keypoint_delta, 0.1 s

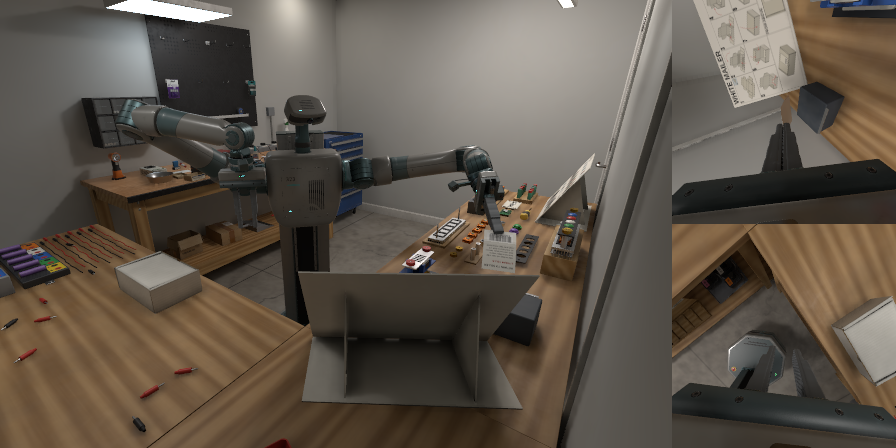R -273 376 993, 0 100 0, -99 0 -16, 32. L 420 350 849, -7 47 -88, 16 88 46, 0. Base. Camera 569, 0 36 93, 100 1 0

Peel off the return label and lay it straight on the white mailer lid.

R500500500500499500500500500 L423482523537493497541501501 B500500500
